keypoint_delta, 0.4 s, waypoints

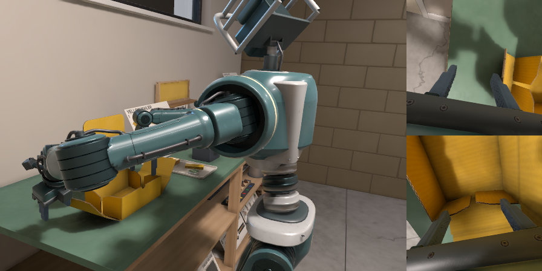R -216 435 1167, 1 100 1, -90 0 43, 90. L -399 435 823, -25 88 40, 51 -23 83, 62. Base. Camera 526, 1 24 97, 100 -5 0

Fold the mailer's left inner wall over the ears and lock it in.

R498514502511496495502503497 L528469568501501501498501492 B499500500
